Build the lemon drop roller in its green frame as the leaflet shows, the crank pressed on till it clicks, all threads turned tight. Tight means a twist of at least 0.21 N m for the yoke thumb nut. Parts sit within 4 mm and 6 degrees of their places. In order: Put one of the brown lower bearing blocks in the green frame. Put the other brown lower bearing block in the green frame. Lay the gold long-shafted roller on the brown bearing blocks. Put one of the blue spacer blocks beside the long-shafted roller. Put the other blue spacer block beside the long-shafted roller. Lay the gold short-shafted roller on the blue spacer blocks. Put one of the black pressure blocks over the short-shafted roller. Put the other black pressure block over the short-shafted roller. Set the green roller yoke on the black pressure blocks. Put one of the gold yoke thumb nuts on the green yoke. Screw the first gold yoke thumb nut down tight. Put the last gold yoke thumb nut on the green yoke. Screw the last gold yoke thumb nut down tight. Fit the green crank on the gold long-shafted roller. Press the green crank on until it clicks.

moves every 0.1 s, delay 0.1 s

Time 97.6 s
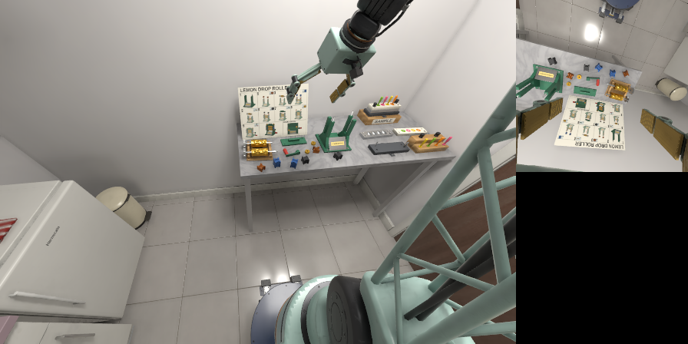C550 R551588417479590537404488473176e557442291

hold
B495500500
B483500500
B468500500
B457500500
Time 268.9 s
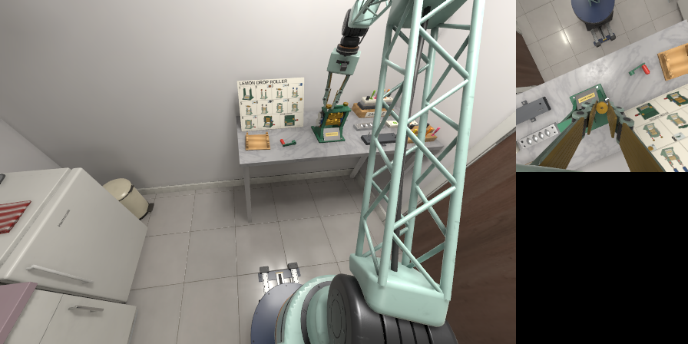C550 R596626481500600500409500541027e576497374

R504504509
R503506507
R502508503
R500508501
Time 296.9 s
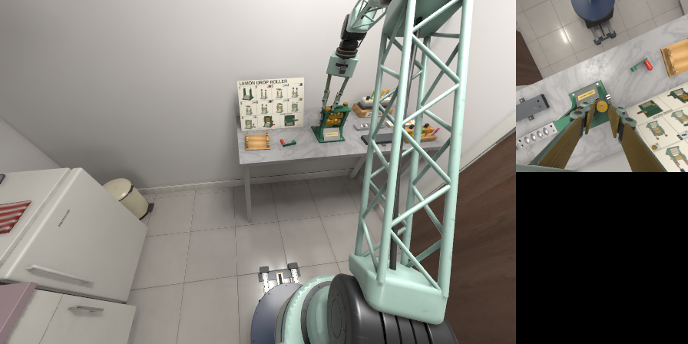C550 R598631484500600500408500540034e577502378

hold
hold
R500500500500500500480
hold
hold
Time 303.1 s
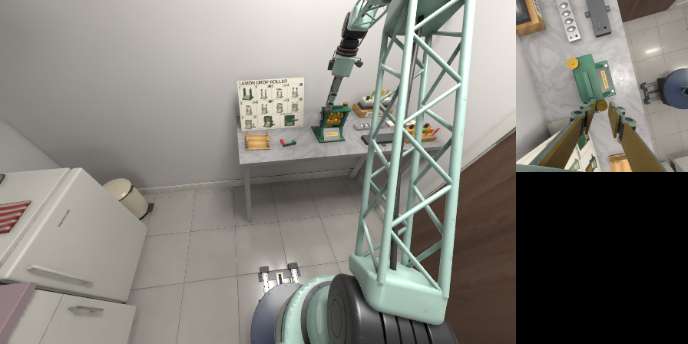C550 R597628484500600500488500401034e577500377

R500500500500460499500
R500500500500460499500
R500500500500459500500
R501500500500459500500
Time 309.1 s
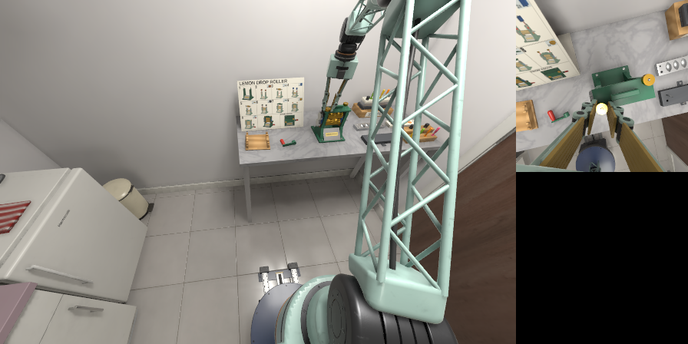C550 R598633485501600501592500461026e576502378

R500500498499541501500
R499500498500541501500
R499500499500541500500
R499500499500541500500
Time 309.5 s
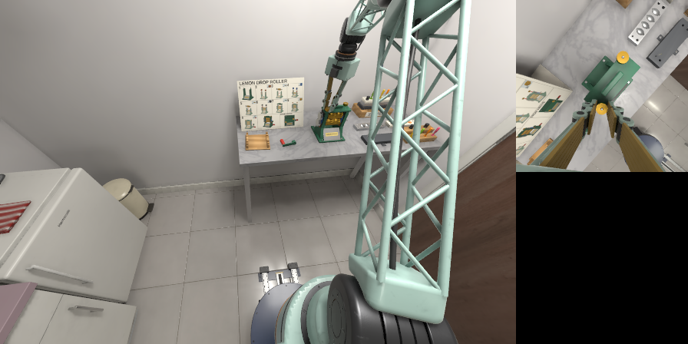C550 R598633485501600500552500414026e577502378

R499500499500541501500
R498500499500541501500
R498500500500540501500
R498500500500529501500
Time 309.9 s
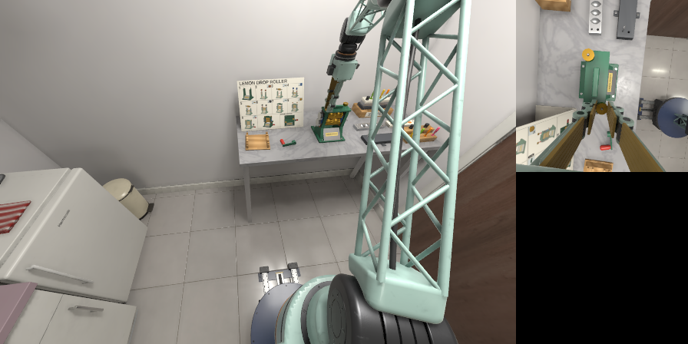C550 R598633484501600500492500400026e577502378

R498500500500512501500
hold
hold
R498500501500517500500
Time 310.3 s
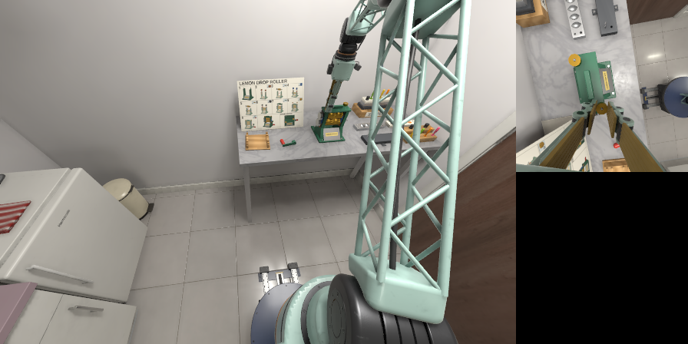C550 R598633484500600500482500402026e577502378

R498500501500533500500
R498500501500538500500
R500500501500537501500
R501500500501528501500
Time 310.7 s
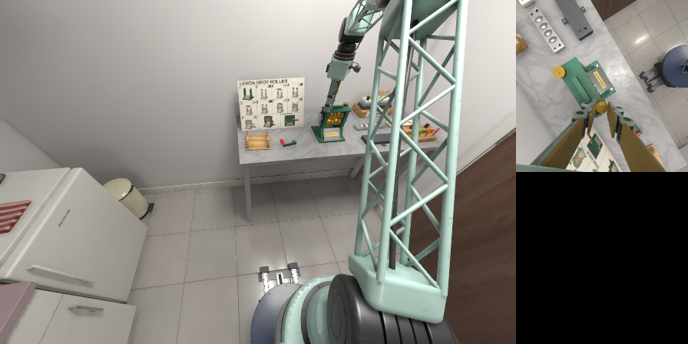C550 R597633485501600499441500419027e576502378

R501500499501515501500
R500500500501506500500
hold
R500500500
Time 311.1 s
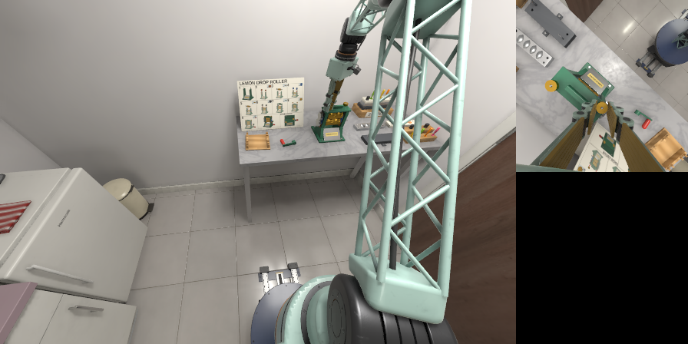C550 R597633484499600500426500433026e577502378

hold
R500500500500500500510
R500500500500500500507
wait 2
R501499500
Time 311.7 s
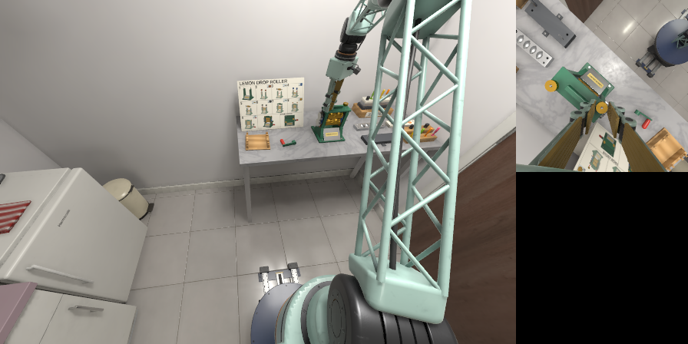C550 R597632484500600500426500433033e577502378

R501493500
R500488500500498500500
R499489500500484500500
R500495500500468500500
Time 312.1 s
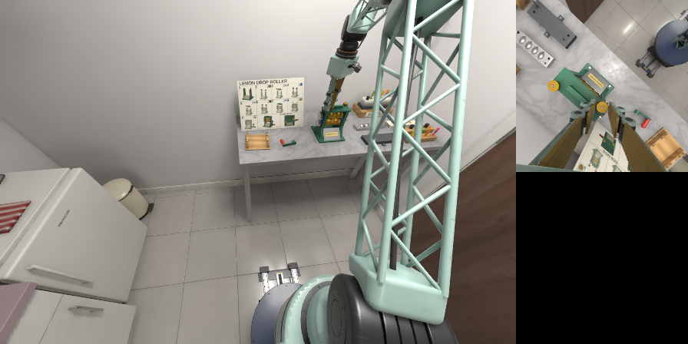C550 R598629485500600500428500430034e577500377

R500500500499461500500
R500500500500460500500
R500500500500460500500
R500499500500460500500
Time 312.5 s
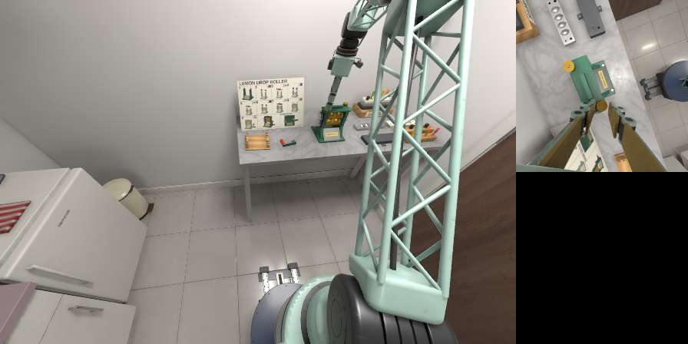C550 R598628484500600500479500402034e577501377

R500501501500460500500
R500501500500460500500
R500500499500460500500
R500499500500460500500
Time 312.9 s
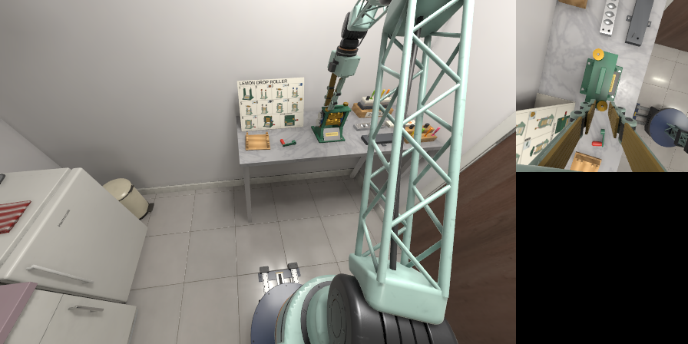C550 R598629485500600500539500408034e577501377

R500500500500461500500
R500500500500461500500
R500500500500460500500
R500500500500460500500
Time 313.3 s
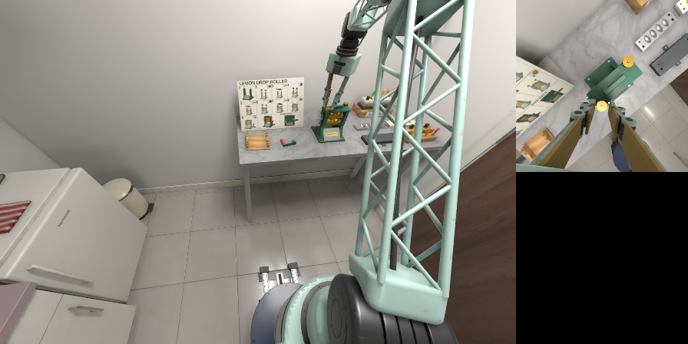C550 R598628484500600500580500440034e577501377

R500500500500460500500
R500500500500460500500
R500500500500460500500
R500500500500461500500
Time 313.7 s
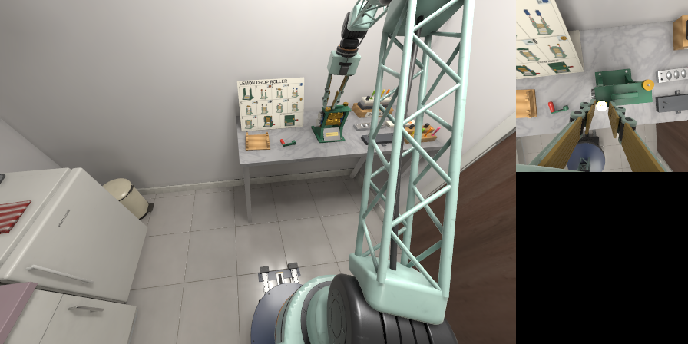C550 R598628484500600500600500497034e577501377

R500500500500461500500
R500500500500460500500
R500500500500460500500
R500500500500461500500
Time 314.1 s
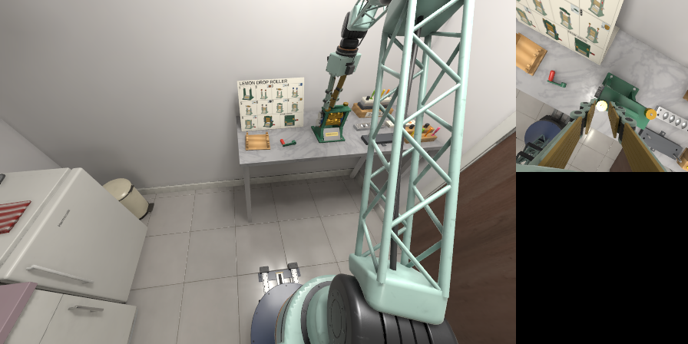C550 R598628484500600500580500560034e577501377

R500500500500460500500
R500500500500460500500
R500500500500461500500
R500500500500461500500
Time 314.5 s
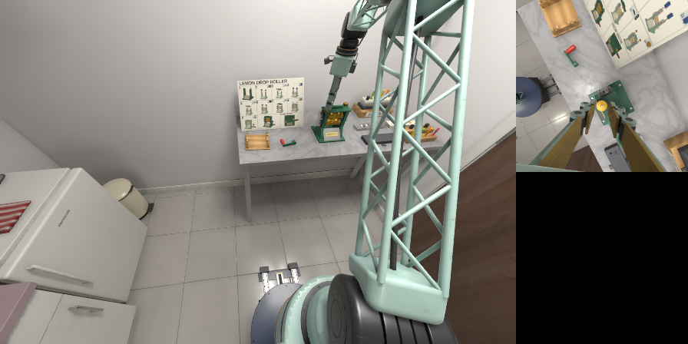C550 R598628484500600500531500595034e577501377

R500500500500460500500
R500500500500460500500
R500500500500460500500
R500500500500460500500
